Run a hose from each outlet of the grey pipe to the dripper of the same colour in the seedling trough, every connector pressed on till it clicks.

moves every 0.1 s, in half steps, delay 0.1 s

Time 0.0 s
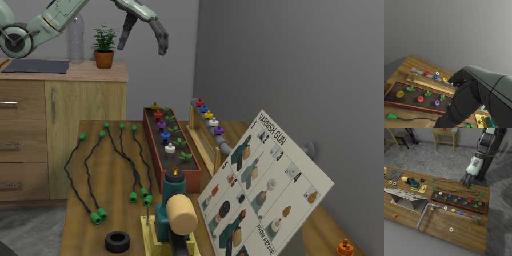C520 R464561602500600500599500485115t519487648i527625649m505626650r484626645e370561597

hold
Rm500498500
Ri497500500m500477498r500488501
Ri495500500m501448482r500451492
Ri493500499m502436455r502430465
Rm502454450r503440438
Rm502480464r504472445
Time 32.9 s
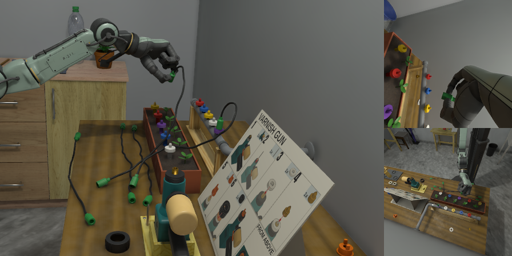C520 R494581591572568486541474587003t523540628i527569631m508554576r487551567e369580541

R582508447478480477500
R578512449478482480500
R579520450479484481500
R578530451484488483500
R553550466489492488500
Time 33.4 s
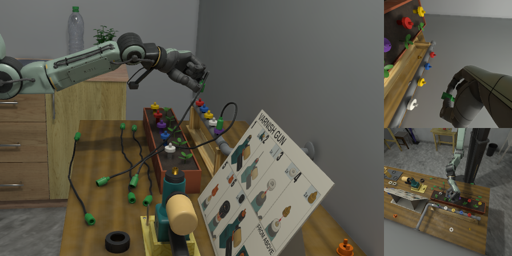C520 R517584576586549488521487597003t524540628i527570631m508554576r487551567e382575538

R523566487495496494500
R506560497
R504540502
R504520502
hold
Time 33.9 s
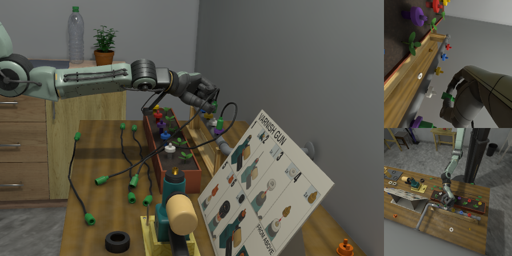C520 R526598571589543488517491598003t524540628i527570631m508554576r487551567e387573536

hold
hold
hold
hold
hold
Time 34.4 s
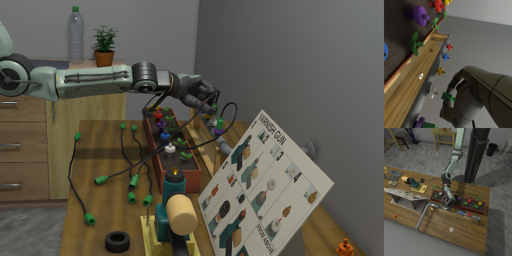C520 R526598572589543488517491598003t524540628i527570631m508554576r487551567e387573536

R500502500
R499504501499498493500
R497508503496498484500
R497512500498500489500
R499512499
R499512499
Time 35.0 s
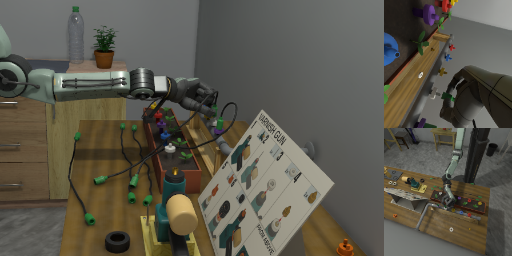C520 R526600572592537488516492598003t524540628i527570631m508554576r487551567e385574536

R499512499
R500510500
R500512500
R499514499500500500500
R499518499
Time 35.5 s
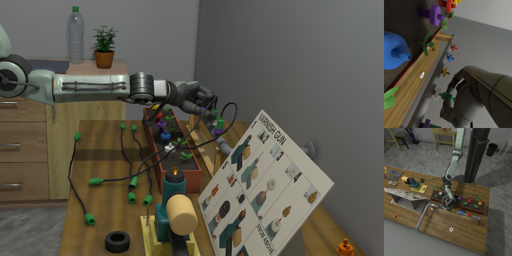C520 R526602572592536488516491598003t523540628i526570631m508554576r487551567e385574536

R500520500
R497522500
R499526499
R499528499
R499532499t502514493i501485491
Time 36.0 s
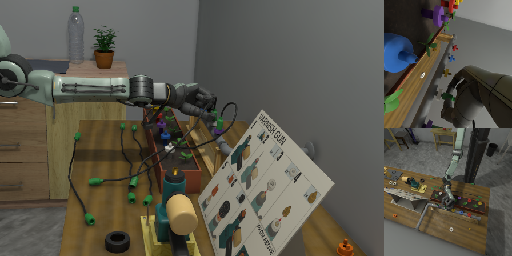C520 R526604572593536488516491598002t522541628i526570631m508554576r487551567e386574536

R500528500
R499530499
R499532499
R499536499
R499538499
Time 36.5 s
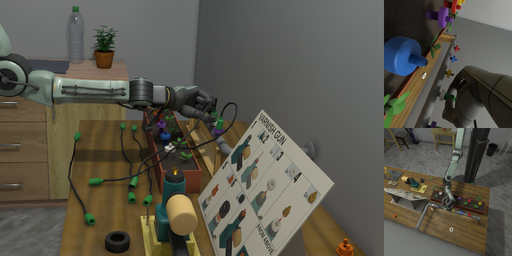C520 R526606572593536488516491598002t518541627i524571631m508554576r487551567e386574536

R506504500500500500500
R503502500499500501500
hold
hold
hold
